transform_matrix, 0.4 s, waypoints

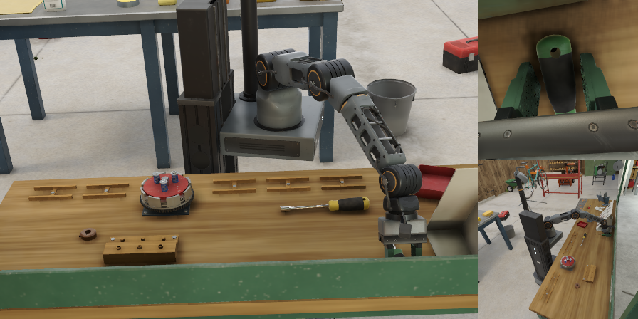R 435 -586 825, 10 -42 -90, -97 -24 0, 46. Base. Camera 357 -1747 1740, -21 84 -49, 98 22 -4
matrix: 0.216 -0.971 0.102 0.435 -0.877 -0.239 -0.416 -0.586 0.429 0.000 -0.903 0.825; gripper: 0.046
base: 0.000 0.000 0.000

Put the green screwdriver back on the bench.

matrix: 0.214 -0.971 0.102 0.435 -0.878 -0.237 -0.415 -0.585 0.427 0.000 -0.904 0.887
